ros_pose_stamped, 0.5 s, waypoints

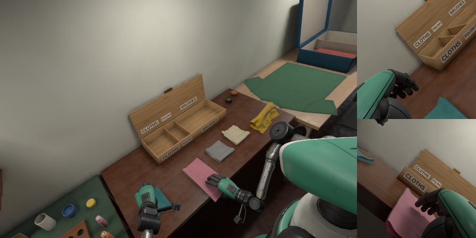R 432 -3 791, 64 10 -76, 75 11 65, 82, tips 15 -1 125, 21 97 126, 4 95 125, -12 95 121, -28 96 107. L 542 268 928, 34 -13 -93, -88 31 -37, 69, tips 15 -5 124, 21 -89 126, 4 -89 126, -13 -90 122, -27 -92 108. Base. Camera 97 329 1692, 65 -40 -65, -62 -77 -15
right_pose: {position: {x: 0.4318, y: -0.0029, z: 0.7910}, orientation: {x: 0.612, y: 0.711, z: 0.263, w: 0.223}}
right_gripper: {position: 0.0817}
right_thumb: {thumb_x: 0.0151, thumb_y: -0.0008, thumb_z: 0.1248}
right_index: {index_x: 0.0212, index_y: 0.0966, index_z: 0.1259}
right_middle: {middle_x: 0.0040, middle_y: 0.0952, middle_z: 0.1252}
right_ring: {ring_x: -0.0122, ring_y: 0.0952, ring_z: 0.1213}
right_little: {little_x: -0.0277, little_y: 0.0962, little_z: 0.1065}
left_pose: {position: {x: 0.5424, y: 0.2683, z: 0.9277}, orientation: {x: -0.565, y: 0.803, z: -0.155, w: 0.104}}
left_gripper: {position: 0.0692}
left_thumb: {thumb_x: 0.0150, thumb_y: -0.0048, thumb_z: 0.1244}
left_index: {index_x: 0.0213, index_y: -0.0888, index_z: 0.1256}
left_middle: {middle_x: 0.0038, middle_y: -0.0891, middle_z: 0.1257}
left_ring: {ring_x: -0.0126, ring_y: -0.0896, ring_z: 0.1215}
left_little: {little_x: -0.0273, little_y: -0.0915, little_z: 0.1084}
base: {forward: 0.0000, left: 0.0000, turn_left: 0.000}

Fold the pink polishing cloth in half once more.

right_pose: {position: {x: 0.4278, y: -0.0041, z: 0.7972}, orientation: {x: 0.612, y: 0.711, z: 0.263, w: 0.223}}
right_gripper: {position: 0.0662}
right_thumb: {thumb_x: 0.0152, thumb_y: 0.0070, thumb_z: 0.1244}
right_index: {index_x: 0.0211, index_y: 0.0874, index_z: 0.1253}
right_middle: {middle_x: 0.0040, middle_y: 0.0859, middle_z: 0.1252}
right_ring: {ring_x: -0.0121, ring_y: 0.0854, ring_z: 0.1213}
right_little: {little_x: -0.0272, little_y: 0.0866, little_z: 0.1093}
left_pose: {position: {x: 0.5424, y: 0.2683, z: 0.9277}, orientation: {x: -0.566, y: 0.803, z: -0.155, w: 0.104}}
left_gripper: {position: 0.0696}
left_thumb: {thumb_x: 0.0151, thumb_y: -0.0044, thumb_z: 0.1244}
left_index: {index_x: 0.0212, index_y: -0.0890, index_z: 0.1256}
left_middle: {middle_x: 0.0038, middle_y: -0.0894, middle_z: 0.1257}
left_ring: {ring_x: -0.0126, ring_y: -0.0898, ring_z: 0.1215}
left_little: {little_x: -0.0273, little_y: -0.0918, little_z: 0.1084}
base: {forward: 0.0000, left: 0.0001, turn_left: 0.000}
